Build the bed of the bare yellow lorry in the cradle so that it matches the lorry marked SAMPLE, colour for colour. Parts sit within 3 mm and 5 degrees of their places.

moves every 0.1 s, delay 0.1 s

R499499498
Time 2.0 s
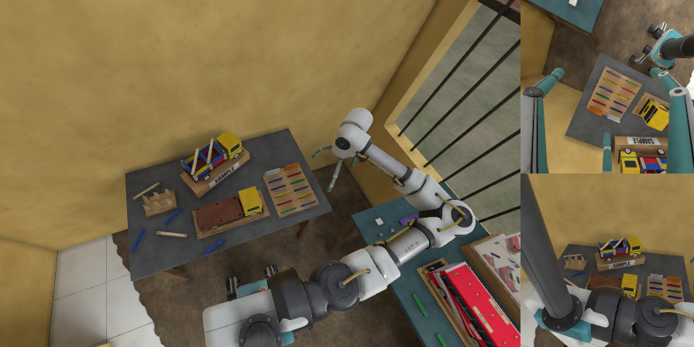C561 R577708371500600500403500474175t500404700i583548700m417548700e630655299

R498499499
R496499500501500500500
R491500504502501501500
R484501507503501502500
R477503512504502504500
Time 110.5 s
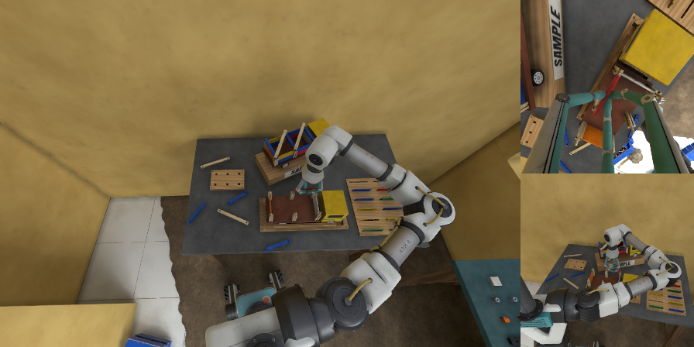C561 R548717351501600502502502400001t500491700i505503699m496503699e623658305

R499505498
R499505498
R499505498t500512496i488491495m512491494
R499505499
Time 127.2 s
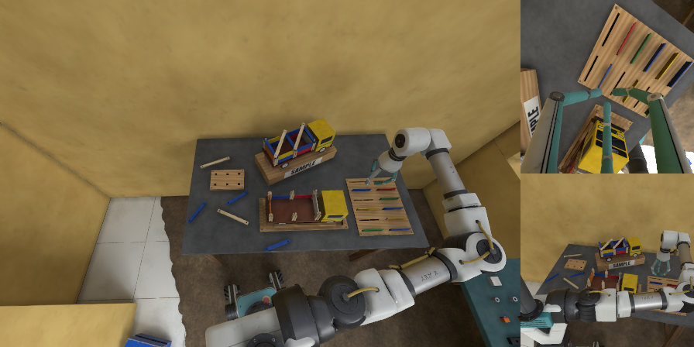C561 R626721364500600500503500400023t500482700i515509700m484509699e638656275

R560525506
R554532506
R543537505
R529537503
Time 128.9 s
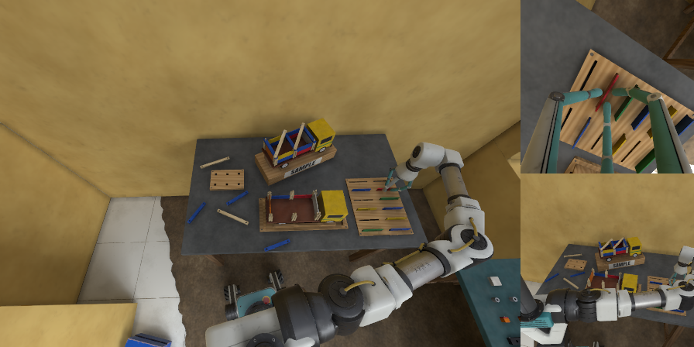C561 R655747368500600500503500400022t500483700i515508700m485508699e636659280

R499505498t500506500i495498500m504498500
Rt500506500i495498500m504498500
Rt500506500i495498500m504498500
Rt500501500i500499500m504498500
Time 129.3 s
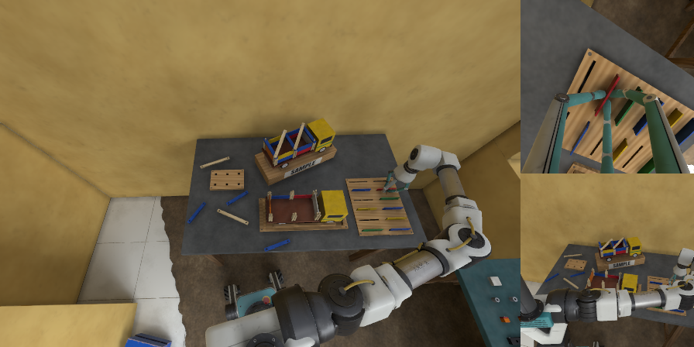C561 R655750367500600500502500400008t500491700i509506700m490506699e636660280

Rm504497500
Rm505496499
Rm505496499
Rt500505498i496497498m503497498
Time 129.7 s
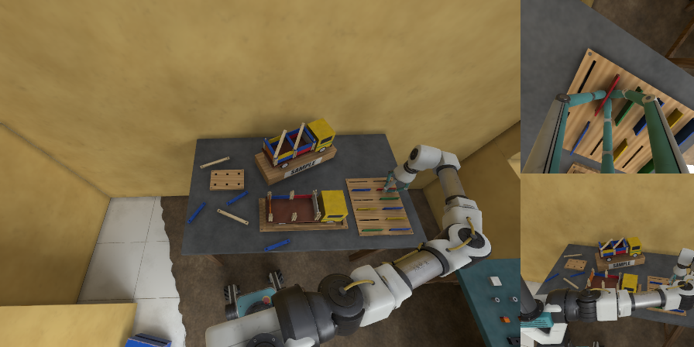C561 R655750367500600500502500400006t500490700i508505700m494505700e636660280

Rt500509496i491495496m507495496
Rt500513495i487492494m511492494
R499495499t500513495i488492495m512491494
R499489499t500512496m512490494
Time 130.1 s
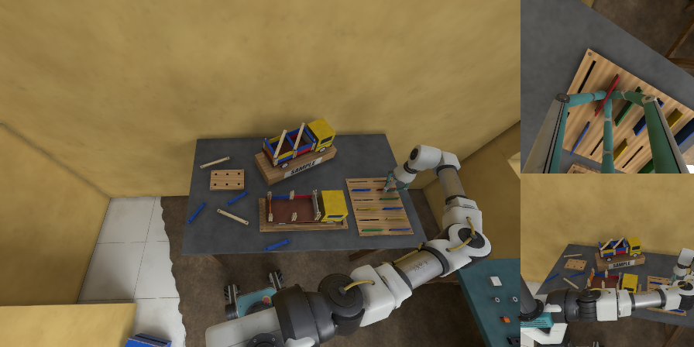C561 R655750367500600500502500400002t500492699i505504698m496504699e636660280

R498476498
R496461497i490492496
R491447496
R483440493
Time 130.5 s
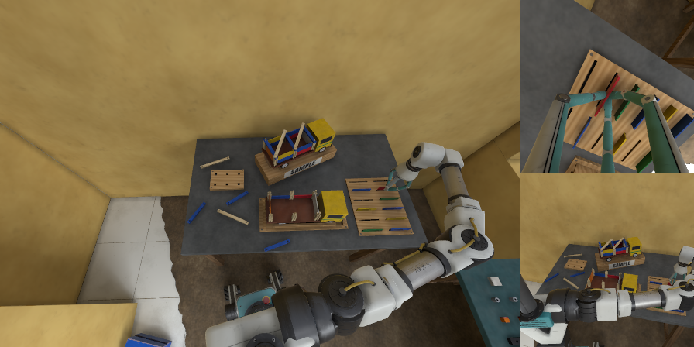C561 R655744367500600500502500400001t500492699i505504699m496504699e636659279

R473440489
R463444484
R453453480i490491495m511490495
R446462478
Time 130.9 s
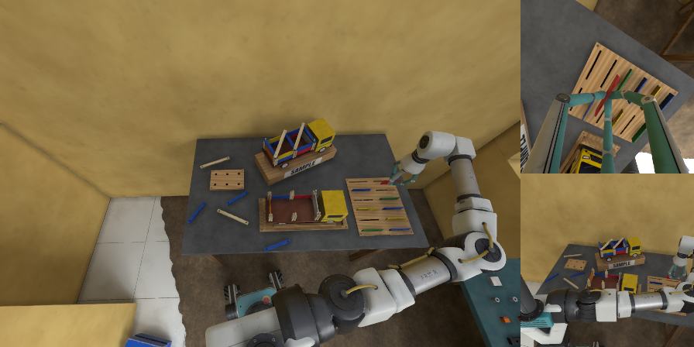C561 R647725365501600501502501400001t500492699i505504699m496504699e638655274

R441471476
R439478475500500501500
R437484474
R436489474e502500493
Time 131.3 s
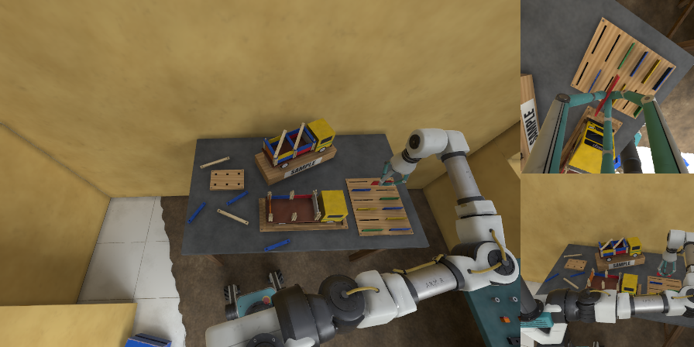C561 R629714357501600501502501400001t500492699i505504699m496504699e640653268

R435492474m510489494e501503497
R434493474500500501500
R435493473
R435493473
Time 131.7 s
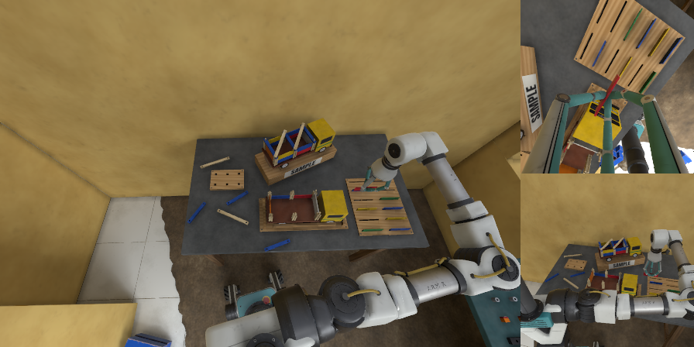C561 R607711349501600502502502400001t500492699i505504699m496503699e640653266

R435493473
R434494474500499501500
R435494473
R435494473
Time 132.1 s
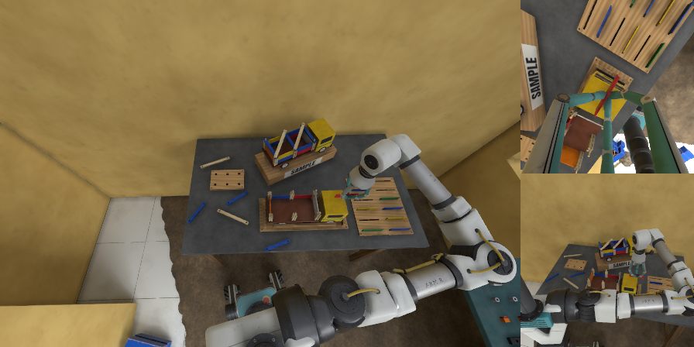C561 R585709340501600502503502400001t500492699i505504699m496503699e639654271

R436496473
R436498474i491492496
R442501476
R450504480e484505534
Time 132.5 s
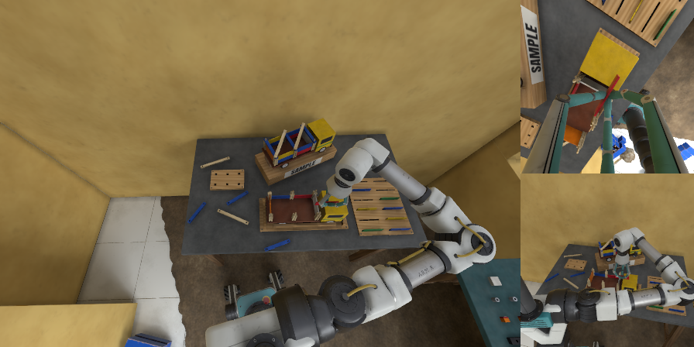C561 R563708331501600503503502400001t500492699i505504699m496503699e635656284

R463507485
R477509490
R489508494
R496505497
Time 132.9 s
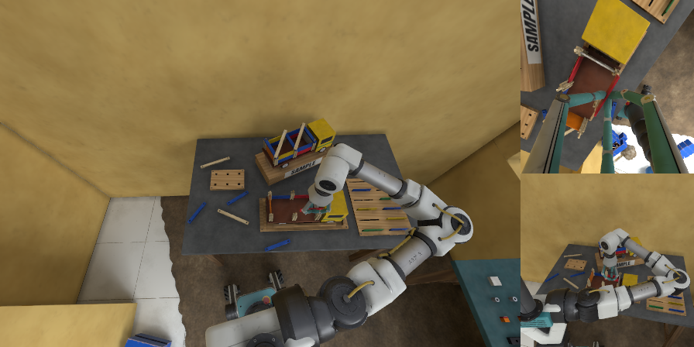C561 R550710326501600502503502400001t500492699i505504699m496503699e630658295

hold
hold
hold
Rt499512496i492492496m510488495
hold
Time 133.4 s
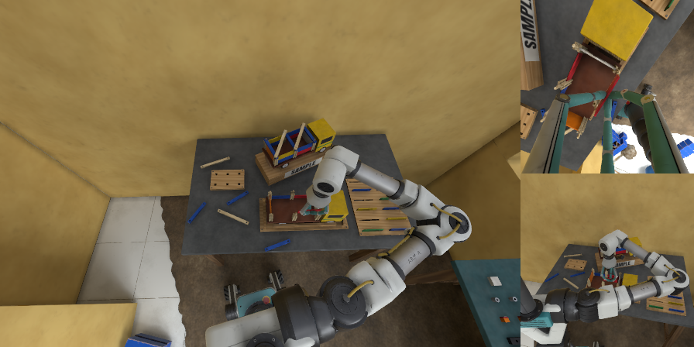C561 R549712326500600502503502400001t500492699i505504699m496503699e630658295

hold
R498499499501501500500i488493494m512492494
R498500499
R498501499
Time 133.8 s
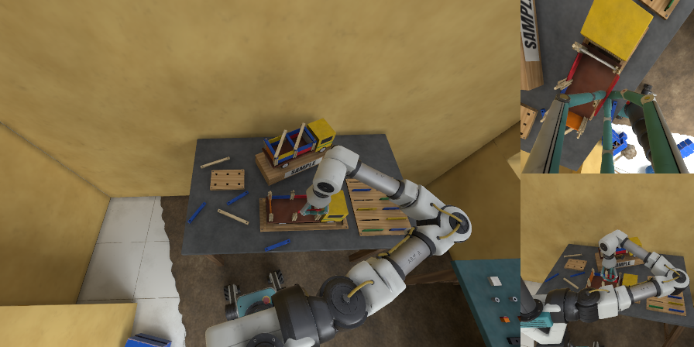C561 R549712326500600502503502400001t500491700i505503699m496503699e630658295

R498502499
R498504499
R499505498
R499505498
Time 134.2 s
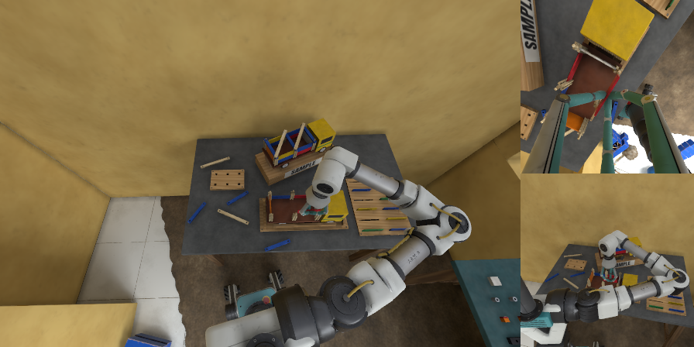C561 R548713326500600503502503400000t500492700i505504698m496504699e630659295

R499505498
R499505499
R499505499
R499505499
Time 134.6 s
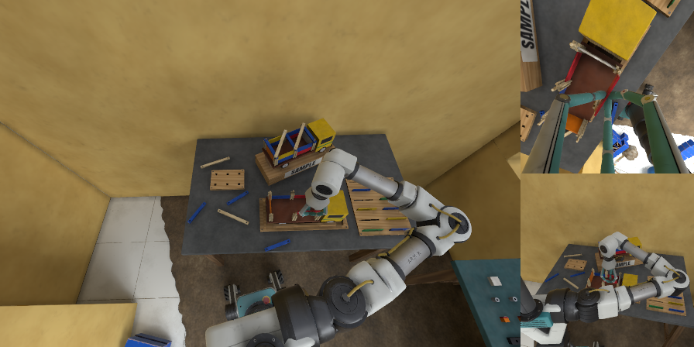C561 R548715326500600503502503400000t500492700i505504698m496504699e630659295

R499505499
R499506499
R499506498
R499505498
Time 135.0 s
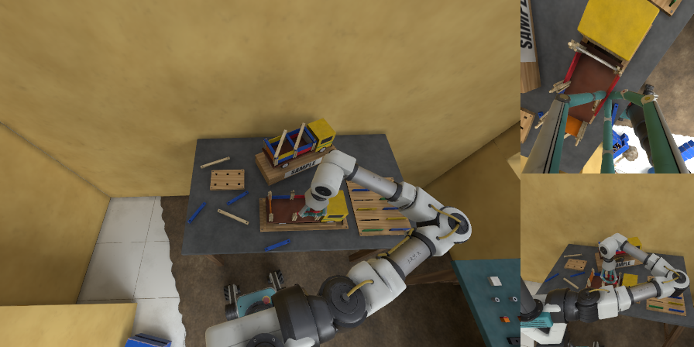C561 R548717326500600503502503400000t500492700i505504698m496504699e630660294

R499505498
R499505499
R499506499
R499505499
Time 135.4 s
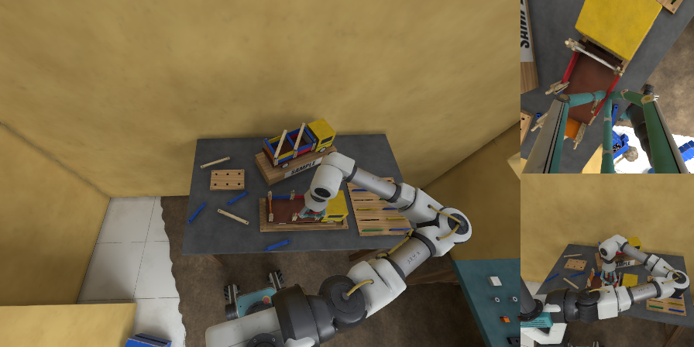C561 R548720326500600503502503400000t500492700i505504698m496504699e630660294

R499504499
hold
hold
hold
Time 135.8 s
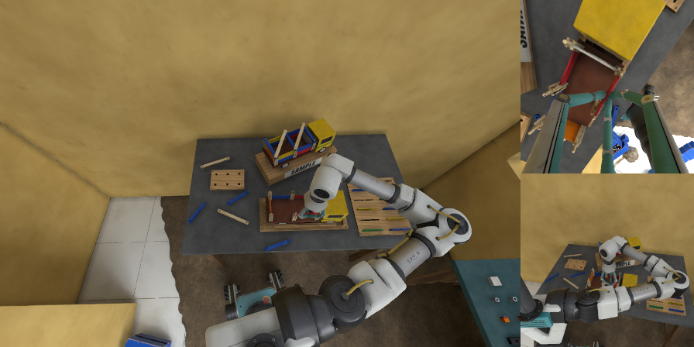C561 R548722326500600503502503400000t500492700i505504698m496504699e631660294

R499505498501500500500
R500512498
R500521498501499500500
R500525499t500509497i491494497m509493496
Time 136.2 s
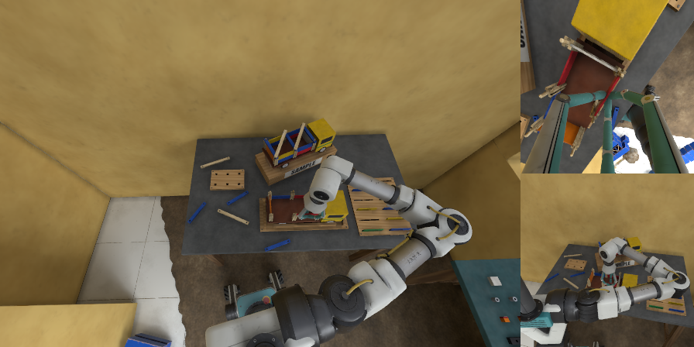C561 R549724326500600503502503400000t500492700i505504698m496504699e631661293

R499523499t500503499i497498499m503498499
R499517499t500499500i501500500m499500500
R499509499t500499500i501500500m499500500
Rt500498500i502501500m498501500
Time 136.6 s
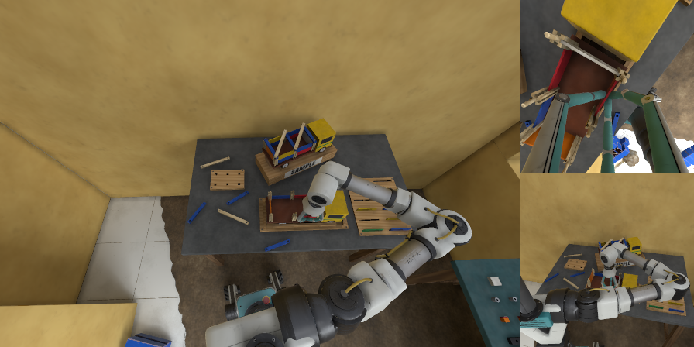C561 R549732326500600504503504400004t500490700i506505699m495504699e631662292

Rt500498500
Rt500495500i505503500m493503500
Ri505502500
hold
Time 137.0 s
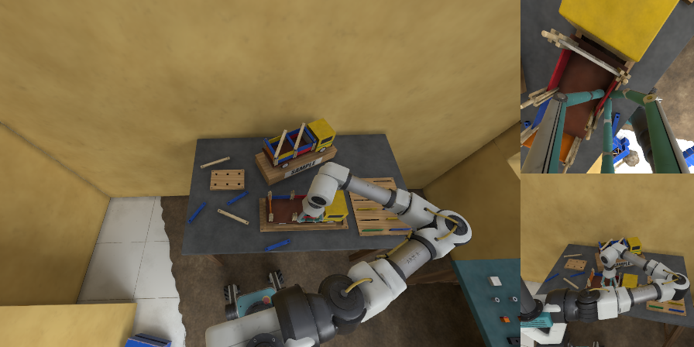C561 R549732326500600504503504400012t500486700i509507699m490507699e631662292

Ri502500500
Rm499500500
R499496499i501500500
R499489499
R501476500
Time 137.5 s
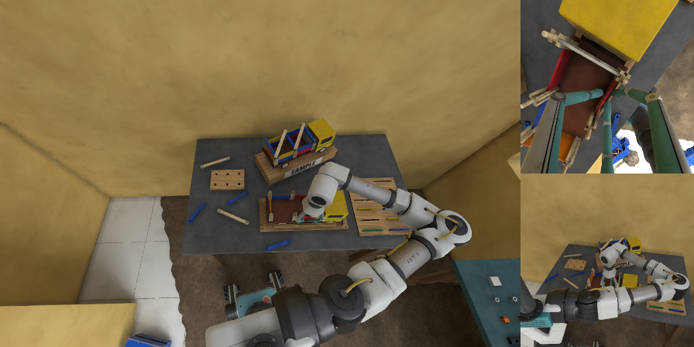C561 R549732326500600504503504400018t500484700i513507699m487508699e631662292

R503461501
R512451506t500498499i503502500m497501500
R525449513
R539457520t500498500m498501500
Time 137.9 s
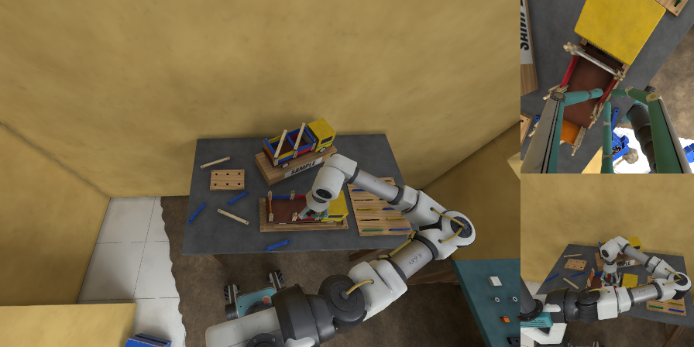C561 R551720327500600504503504400021t500483699i514508699m485508700e632660292

R550469526499500500500
R556483529
R560493531499500499500
R561501532
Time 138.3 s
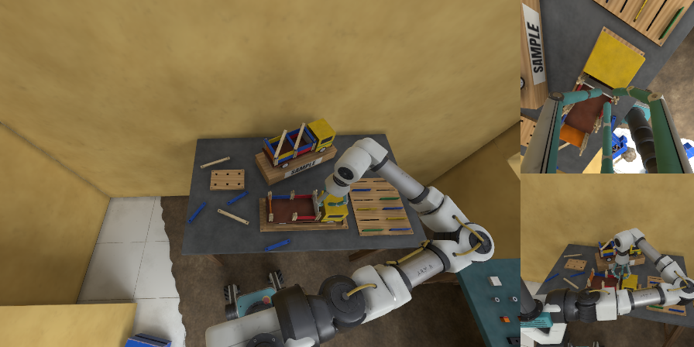C561 R568710336499600503503503400024t500482700i516509699m484509700e636656282

R561505532499500499500
R560509531
R560511531
R559514531
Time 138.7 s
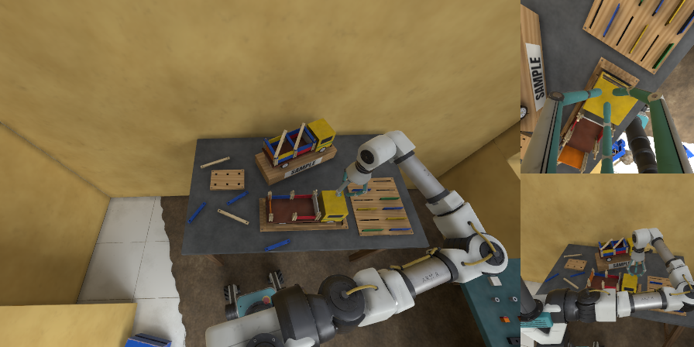C561 R589712348499600501503501400024t500482700i516509699m484509700e638654275

R558517530
R556523530500500499500
R554528528
R549536525
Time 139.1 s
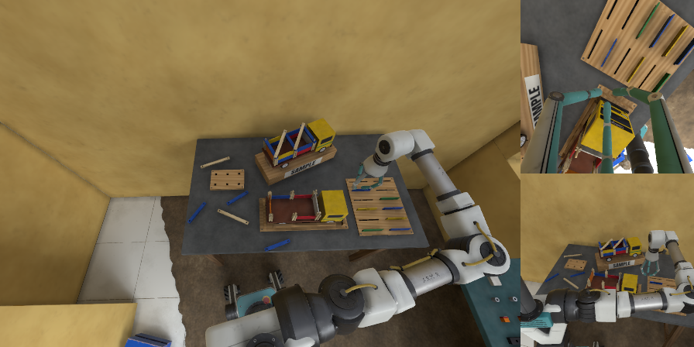C561 R609719358499600500503500400024t500482700i516509699m484509700e639654274

R542544521500501499500
R532547516
R520546510
R510537505
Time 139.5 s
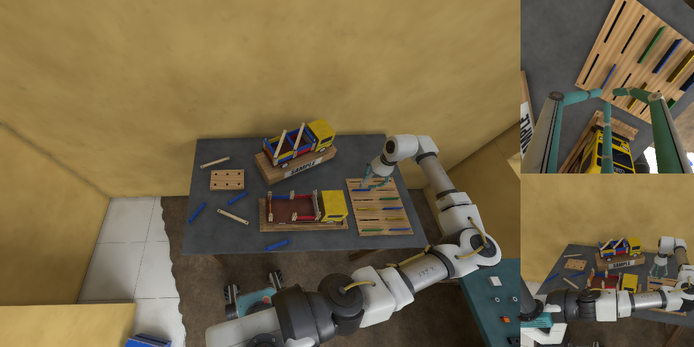C561 R623734366499600499503499400024t500482700i516509699m484509700e637657277

R504526501
R500515500
R499506499
hold
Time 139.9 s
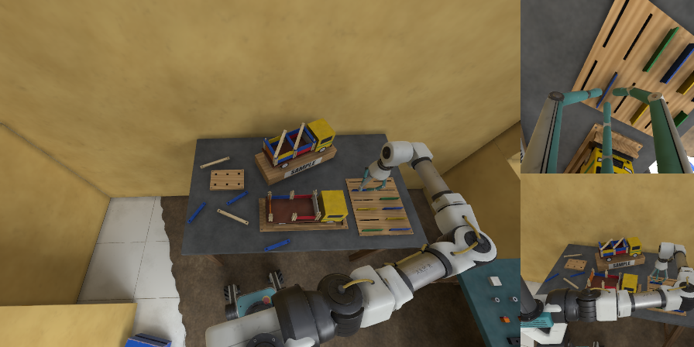C561 R624743367500600500503500400024t500482700i516509699m484509700e637658279

hold
hold
hold
R499502499
R499506499
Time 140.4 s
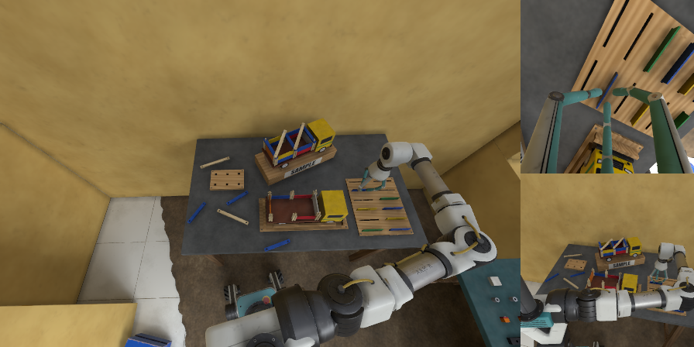C561 R624744367500600500503500400024t500482700i516509699m484509700e637658278

R499512499
R499516499t500503500i498499500m503499500
R499514499t500505500i497498500m504498500
R499510498t500505500m504498500
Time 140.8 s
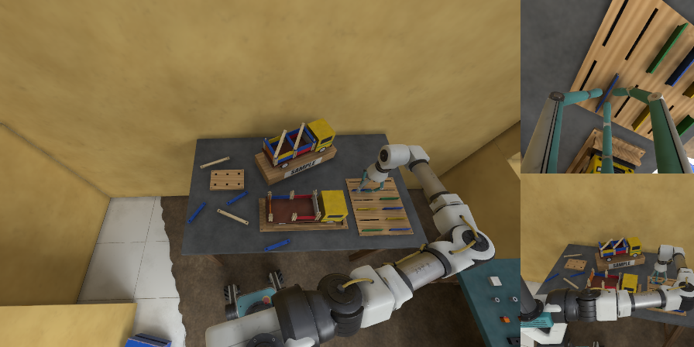C561 R624748367500600500503500400021t500483700i515509699m486508700e637659279

Rt500505500i497498501m504497500
R499501498t500505500i497498501m504497500
Rt500505500i496498500m504497500
Rt500506500i495497500m505498500
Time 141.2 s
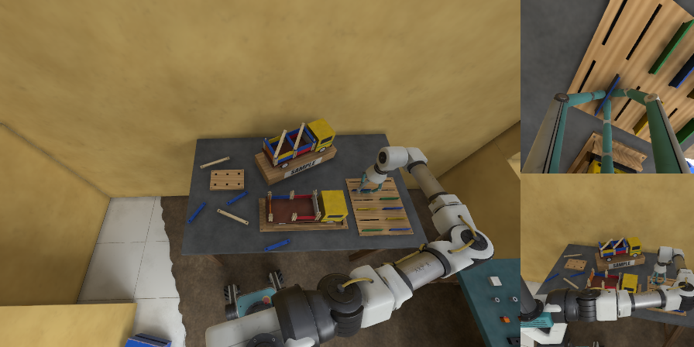C561 R624750367500600500503500400010t500490700i511506700m491505700e637659279

Rt500500499i495497500m500500499
Ri495497499m499500499
Rt500506498i496497498m505495498
Rt500513497i493495496m511493496
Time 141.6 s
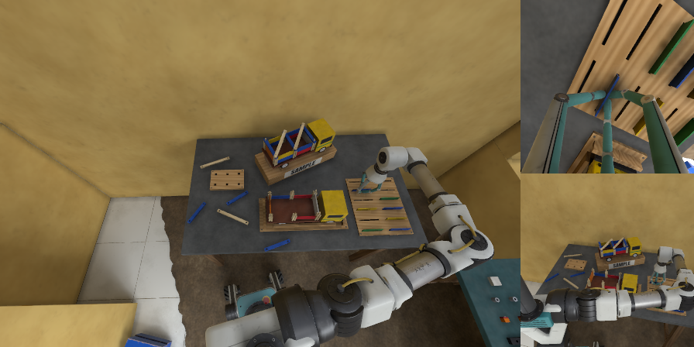C561 R624750367500600500503500400006t500490699i506504700m492505699e637659279

Rt500515495i490492494m515491494
Rm511491495
R499495499t500512495i490491495
R499489499t500512496m509490495
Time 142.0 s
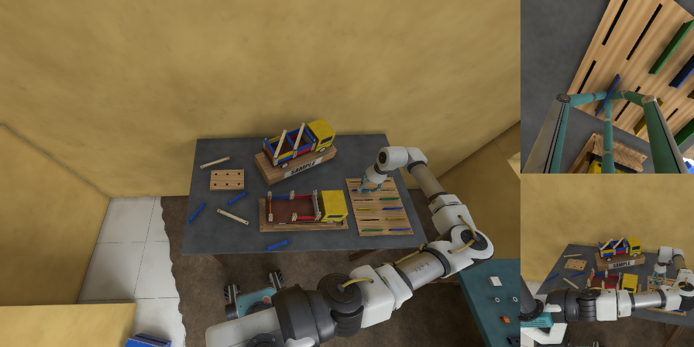C561 R624750367500600500503500400001t500493699i505505699m496505699e637659279

R498476498i491490495
R497461497
R492448496
R484440493
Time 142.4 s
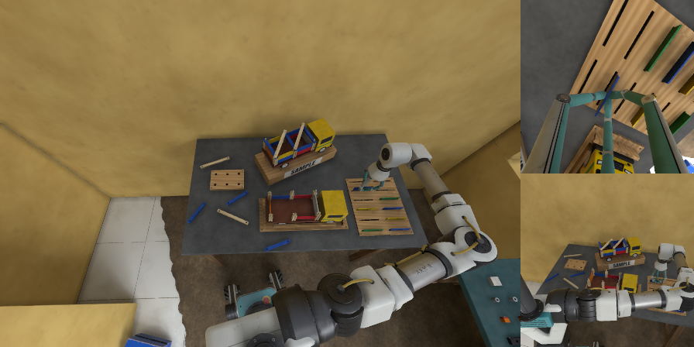C561 R624742366500600500502500400001t500492700i505504699m496504698e637658278

R475440489i492490495m508489495
R465443485
R457450481
R449458478
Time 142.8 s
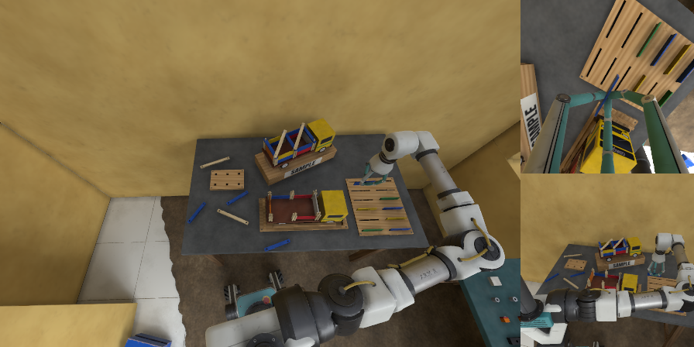C561 R615723363500600501502501400001t500492700i505504698m496504698e638655276

R444466476500500500500
R440473475
R439479474i493490496m507489496
R438483474
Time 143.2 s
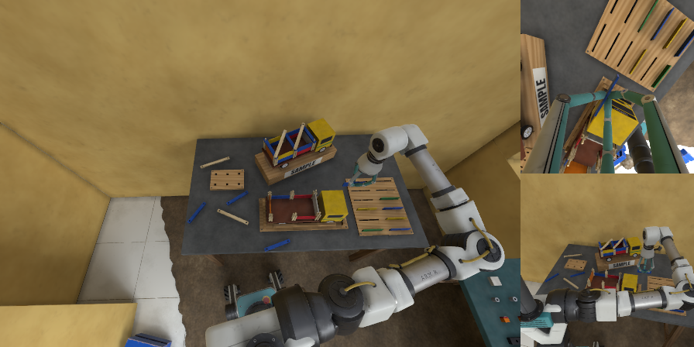C561 R597711355501600501502501400001t500492700i505504698m496504698e638655277

R437486473
R436488472500499501500
R436489473
R437488473e486506530
